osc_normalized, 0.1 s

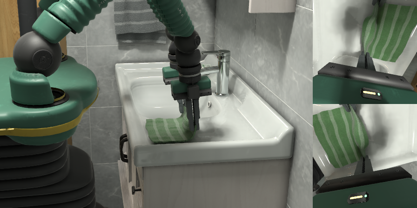R 489 -10 835, 11 0 -99, 99 -4 11, 4. L 494 144 833, 11 0 -99, -99 4 -11, 4. Base. Camera 134 -1317 1376, 17 93 -33, 98 -18 1

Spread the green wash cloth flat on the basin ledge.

[0.072, -0.001, -0.029, -0.003, -0.017, -0.001, 1.00, 0.070, -0.001, -0.029, 0.003, -0.025, 0.001, 1.00, 0.000, 0.000, 0.000]
